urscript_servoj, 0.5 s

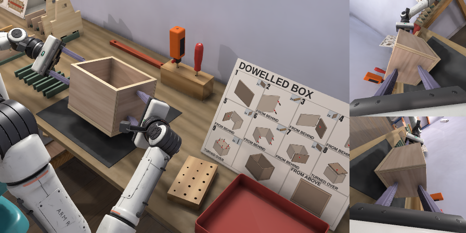R joints -6 31 12 116 89 -63 -111, 470 -198 122, 56 77 -32, 58 -8 81, 70. L joints 46 47 -59 93 126 -44 -119, 507 40 119, 16 -93 -32, -72 11 -68, 70. Torso joints 409. Base. Camera -192 -743 812, 65 40 -65, 54 -84 1
servoj([-0.1059, 0.5465, 0.2088, 2.0287, 1.5479, -1.1047, -1.9405]) # right
rq_move(116) # right
servoj([0.8047, 0.8141, -1.0249, 1.6267, 2.1982, -0.7641, -2.0691]) # left
rq_move(116) # left
set_torso([0.409])
set_base([0.000, 0.000, 0.0000])

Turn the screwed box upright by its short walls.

servoj([-0.2015, 0.3994, 0.2216, 1.9618, 1.6326, -1.0276, -2.4246]) # right
servoj([0.6102, 0.7603, -0.9180, 1.6155, 2.2476, -0.7010, -2.4838]) # left
set_base([0.000, 0.000, 0.0001])
